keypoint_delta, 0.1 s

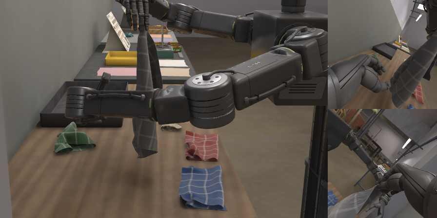R -54 130 1284, 14 86 -49, 25 -51 -82, 0, tips 12 38 105, 20 42 106, 4 41 106, -11 38 102, -23 40 92. L -132 339 1165, 63 46 62, 70 0 -71, 27, tips 12 -20 104, 18 -59 105, 3 -59 105, -10 -60 102, -23 -61 92. Base. Camera 570, 0 27 96, 100 -1 0

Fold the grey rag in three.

R500500500t503523490i495485493m500493496r500500500l500500500 L500500500503500497497500503t500500500i500500500m500500500r500500500l500500500 B500500500
